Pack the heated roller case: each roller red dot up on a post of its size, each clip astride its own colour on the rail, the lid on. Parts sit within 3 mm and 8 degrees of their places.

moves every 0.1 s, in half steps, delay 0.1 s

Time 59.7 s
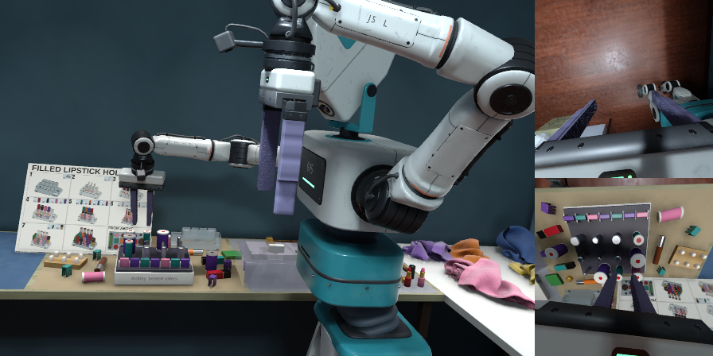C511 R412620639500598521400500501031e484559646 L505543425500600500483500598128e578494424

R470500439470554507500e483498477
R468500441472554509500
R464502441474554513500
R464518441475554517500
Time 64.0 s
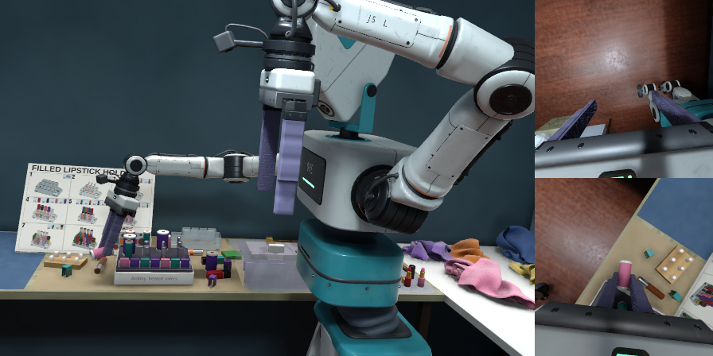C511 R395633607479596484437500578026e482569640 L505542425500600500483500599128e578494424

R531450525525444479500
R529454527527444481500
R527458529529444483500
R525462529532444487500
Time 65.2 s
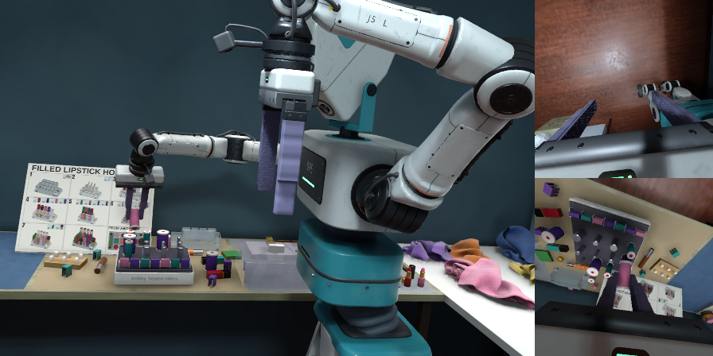C511 R410611626481588543408499460026e481555643 L505543425500600500483500599128e578494424

R511506522526446515500
R511510518523446519500
R510510516521444523500
R510512516519444525500
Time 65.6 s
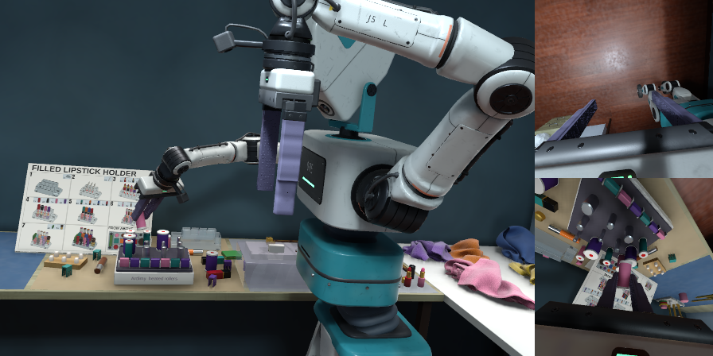C511 R412612631450574545433500426026e494556655 L505543425500600500483500598128e578494424

R512512514515446526500
R512514510511446528500
R512514508509446530500
R512512506507452528500
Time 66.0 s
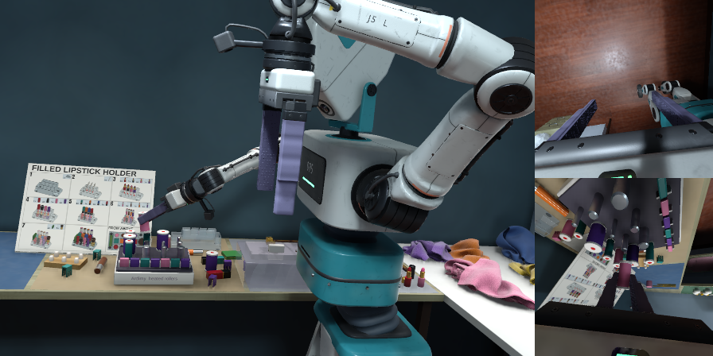C511 R415615634421556525469500405026e515554667 L505542425500600500483500598128e578494424

R512512504503462522500
R508508502502474514500
R504504502500486506500
R502502502500494502500
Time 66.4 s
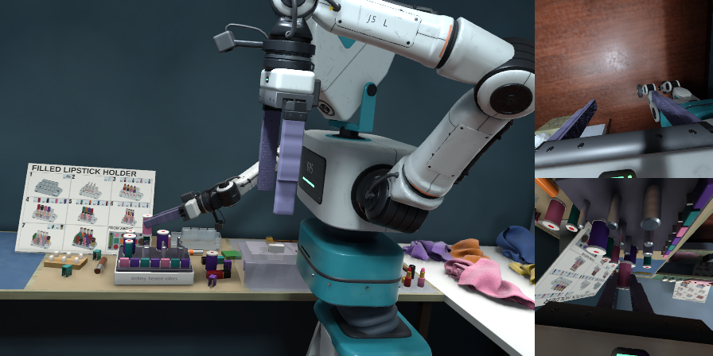C511 R417617635410543504495500400026e529550671 L505542425500600500483500599128e578494424

hold
hold
hold
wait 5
R498514498
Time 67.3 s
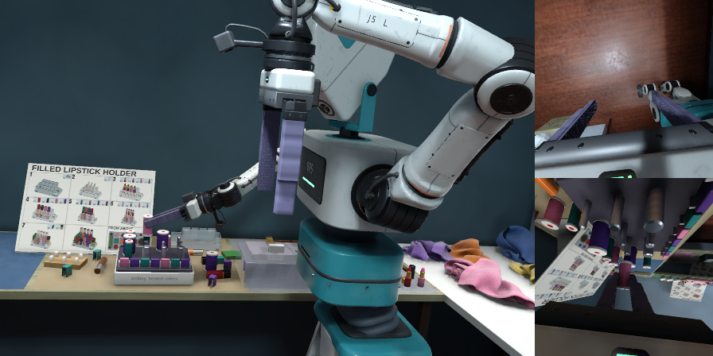C511 R417617635410543503496500400026e530550671 L505542425500600500483500599128e578494424

R498530496502500500500
R498540498
R500542500
R502544498
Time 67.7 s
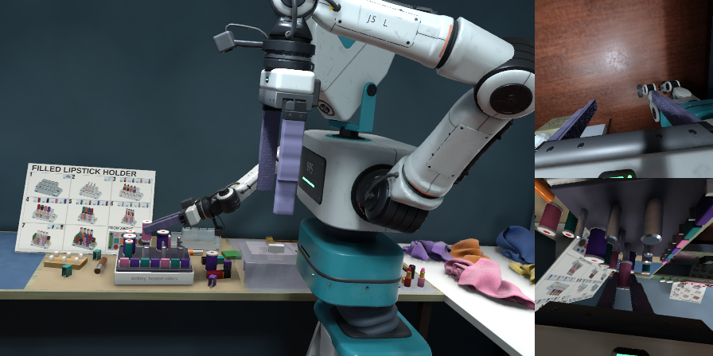C511 R417623635409542504496501400026e527551670 L505542425500600500483500599128e578494424

R498546498
R500532498
R500522498500500498512
R500516498
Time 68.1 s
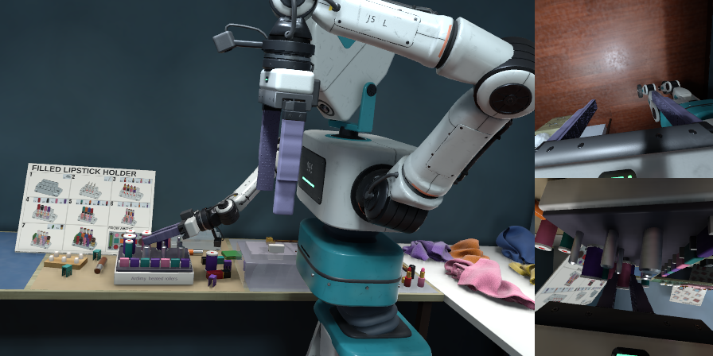C511 R417631635410542504496500400026e522554669 L505542426500600500483500599128e578494424

R498512498
hold
hold
hold
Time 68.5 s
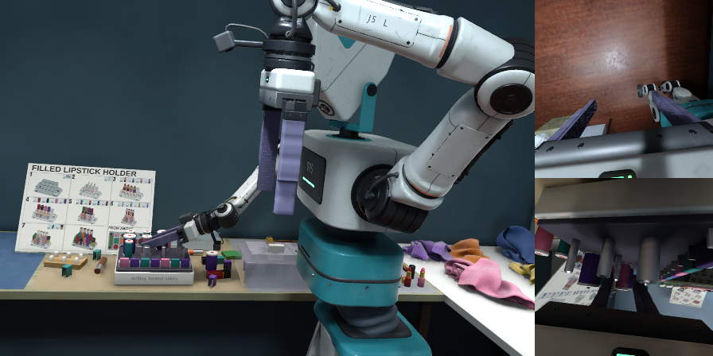C511 R417634634410543503496500400038e521555669 L505543425500600500483500598128e578494424

hold
hold
R500474502
R504446504498502500500
R520432515498508492500
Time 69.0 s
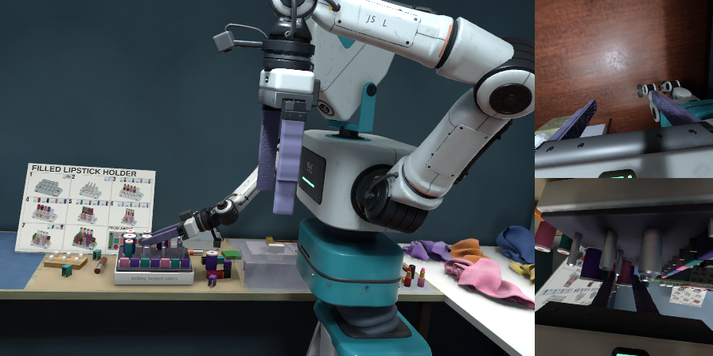C511 R417630635410543504496500400038e522554669 L505542425500600500483500599128e578494424

R539432529499516482500e564470512
R567462546495528470500e566474506
R590500561491538460494e556480502
R602516565487542456500
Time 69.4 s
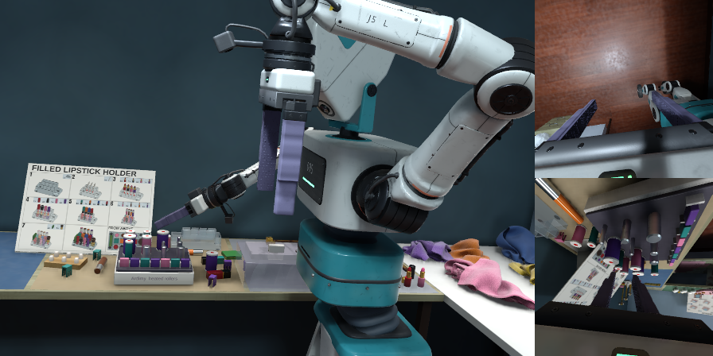C511 R428619643420558516479499402038e536548671 L506542425500600500483500598128e578494424

R606516565485544456500
R606514563481544457500
R606516561477544457500
R606520561475544459500e538486495
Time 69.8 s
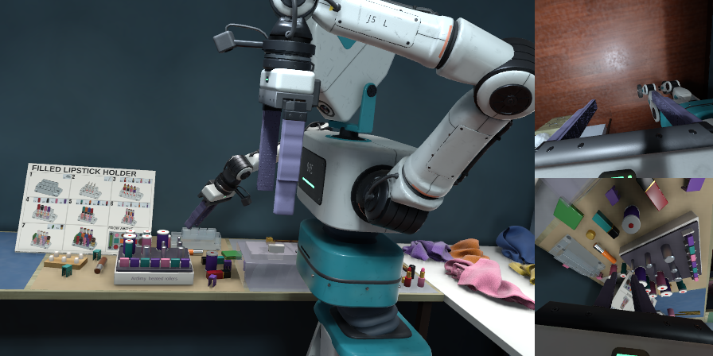C511 R451622657451583528449499414032e546543671 L505542425500600500483500598128e578494424

R606524557473544463500e536488493
R606530555469544465500e536490493
R603532553467542467500e528492493
R589532545469538475500e520496495
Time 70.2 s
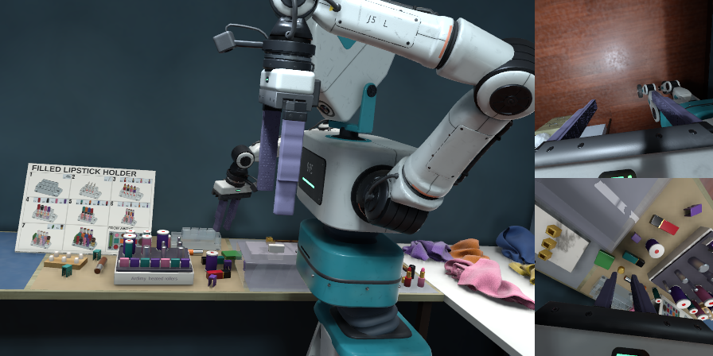C511 R475627669484597518424499436032e555540669 L505542425500600500483500598128e578494424

R575532534473532481500
R551524523480524487500
R532514515488514492500
R514506508494506496500
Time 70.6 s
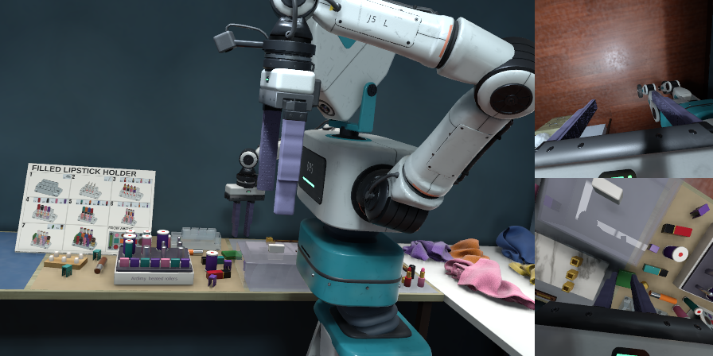C511 R489633676498600501411499454032e560539668 L506542426500600500483500599128e578494424

hold
R500500500
hold
B500500499
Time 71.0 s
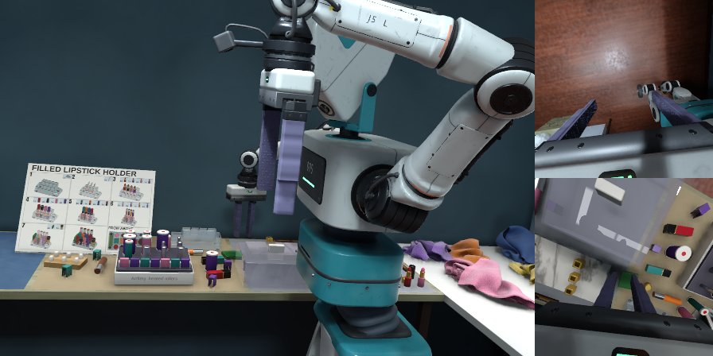C511 R490634677500600499411499455032e560539668 L505542425500600500483500599128e578494424

B500500492
B500500480
R502500502 B500500466
L498500502 B500500453
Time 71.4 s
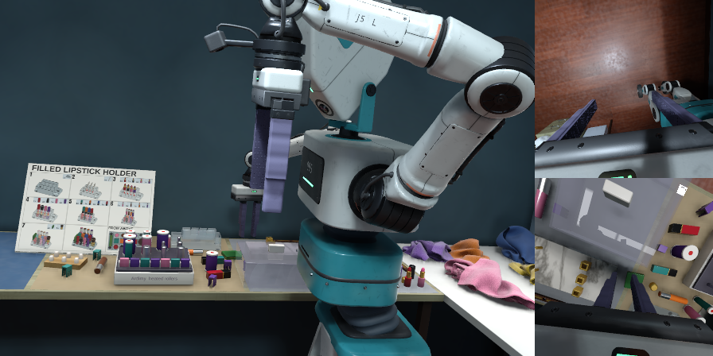C511 R496634680500600500409500459032e563539668 L501543428500600500487500599128e575494424

B500500442
R502502500 B500500435
B500500431
R502500500 B500500429
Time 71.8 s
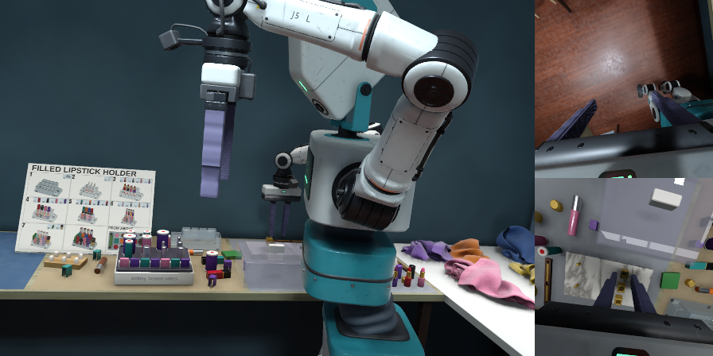C511 R524634690500600500403500476032e586539666 L482543442500600500505500600128e555494423

B500500430
B500500435
B500500443
R498500500 L500500500 B500500453
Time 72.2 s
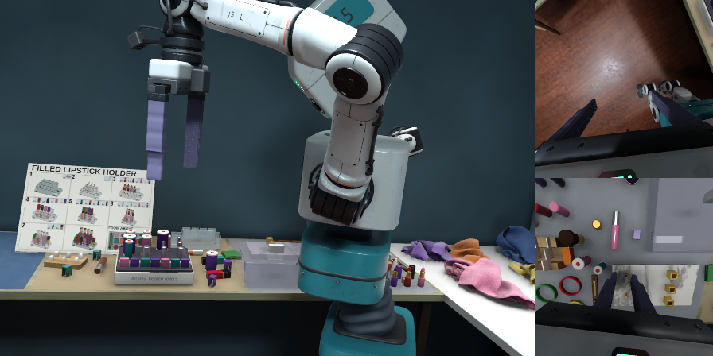C511 R557634695499600500400499497032e614538658 L464542461500600500526500597128e531494428

B500500465
B500500479
R498498500 L500500498 B500500492
R496498500
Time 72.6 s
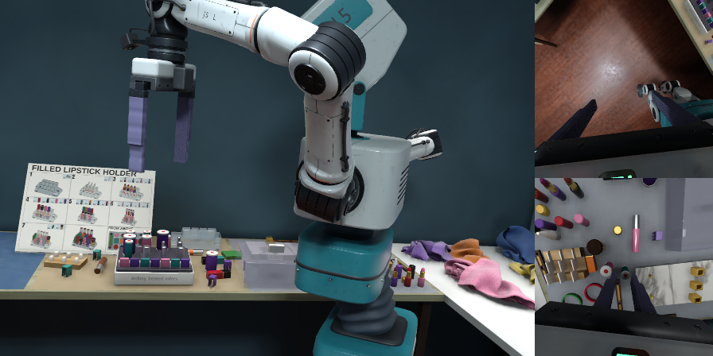C511 R572634695499600500400499507032e627539652 L457542471500600500535500594128e519494432

R498500500
hold
hold
R500502500
R498518502
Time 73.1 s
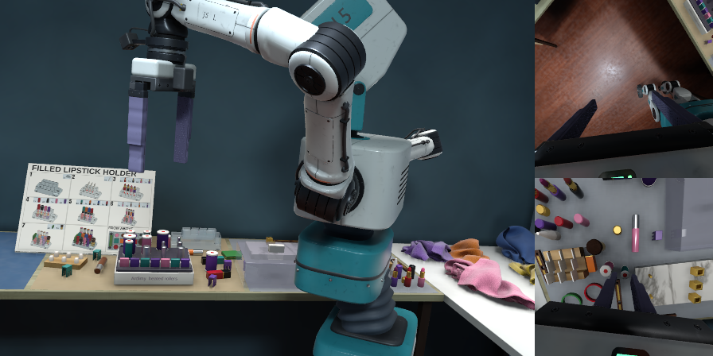C511 R571634695499600500400499506032e627539652 L457542470500600500535500594128e519494432

R496534506
R496542506
R500542502500498498468
R500528498
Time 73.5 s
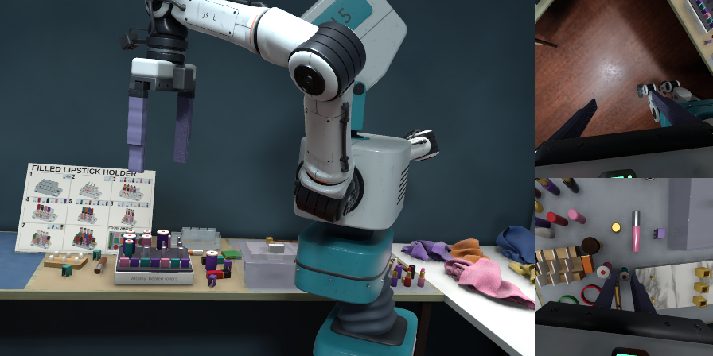C511 R571640696500600500400500506032e624540655 L457542470500600500535500594128e519494432

R500512500502500500500
hold
hold
hold
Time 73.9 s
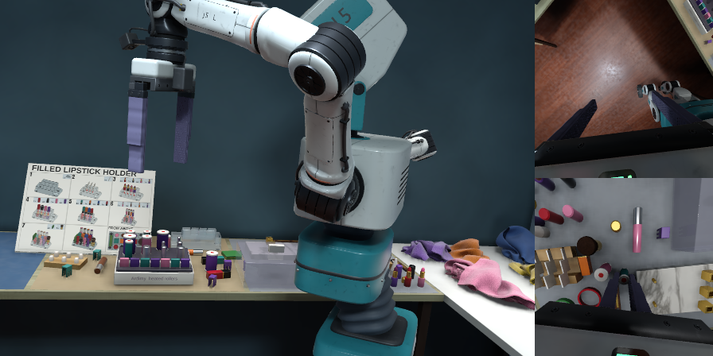C511 R571644695500600500400500506021e623540656 L457543470500600500535500594128e519494432

hold
hold
R500480500
R494452500500502502500
R472430491500506502500
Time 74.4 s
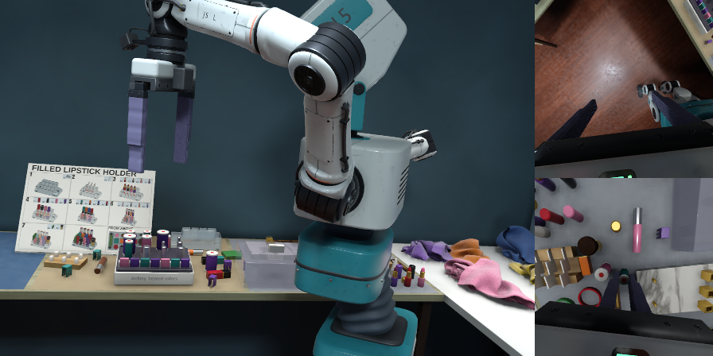C511 R571642695500600500400500506021e624540655 L457543470500600500535500594128e519494432

R448420483500508500500
R423430474498512498500e481510519
R403448469498516500500e461522537
R393466467498518500500e445524546
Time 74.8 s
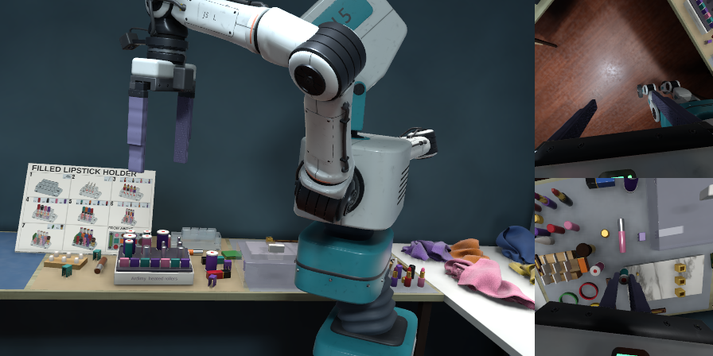C511 R560626692500600500401499512021e623539656 L457542470500600500535500594128e519494432

R389478465500518500500e433530550
R387482465500518500500
R387482465500518500500
R389484465500520502500
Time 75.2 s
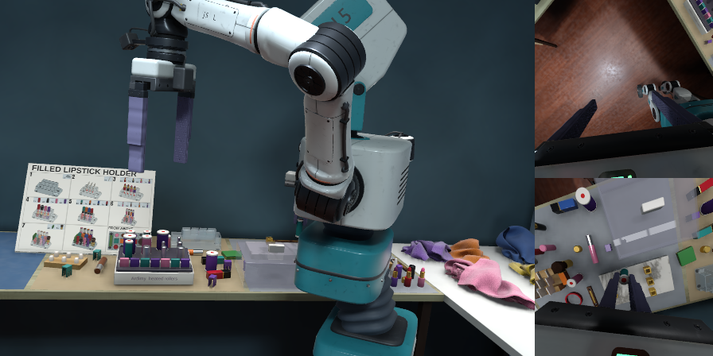C511 R535620684500600500403500526021e608546666 L457542470500600500535500594128e519494432

R387484465500520502500
R387484465500518500500
R387484465500518500500
R387486465500520502500
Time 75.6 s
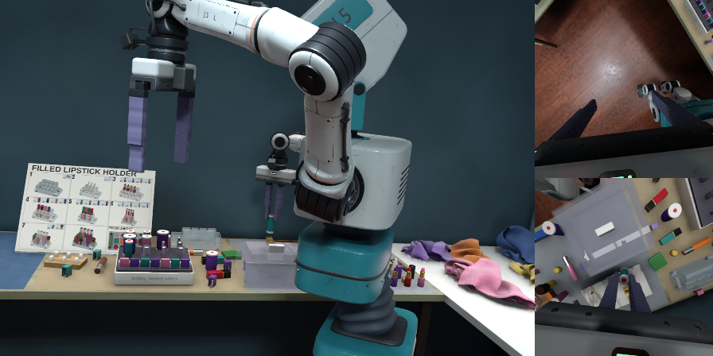C511 R510616676500600500408500540021e585553674 L457542470500600500535500594128e519494432

R387488463500518502500
R389492463502518500500e386504489
R387494465502518502500e387502479
R387496467502518502500e389506469
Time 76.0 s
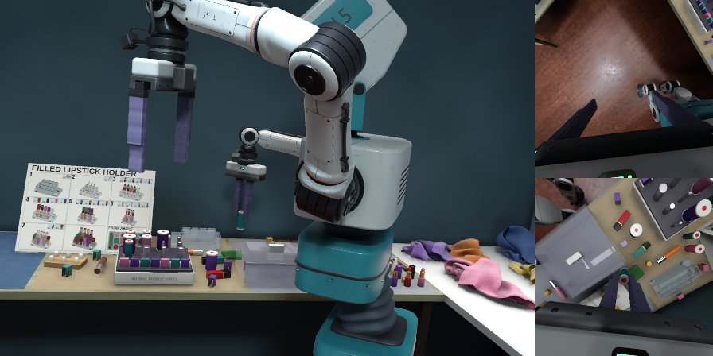C511 R485614668501600499415501553021e559557673 L457542470500600500535500594128e519494432

R387502465500520502500e393500461
R387504465500520502500
R389506467502518502500
R401508469502516502500
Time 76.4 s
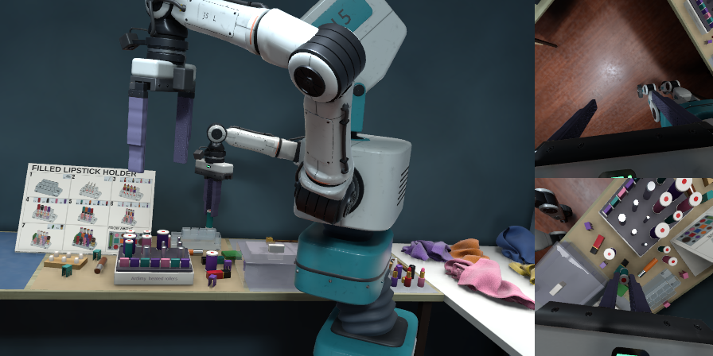C511 R460613659501600499424501565021e534557664 L457543470500600500535500594128e519494432

R417508476502514504500
R442506486502508504500
R466504493502504502500
R484502498
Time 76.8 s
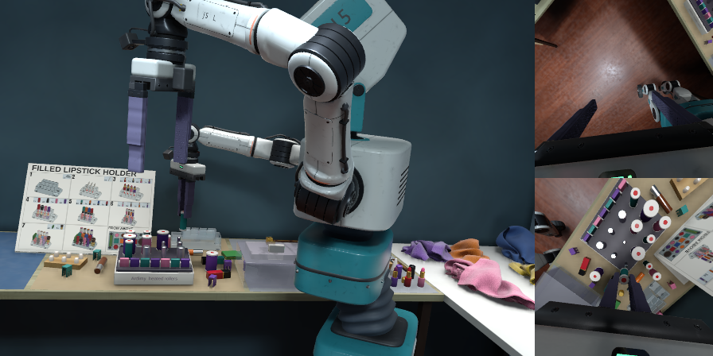C511 R442615653500600499431501572021e517556650 L457543470500600500535500594128e519494432

hold
hold
hold
hold
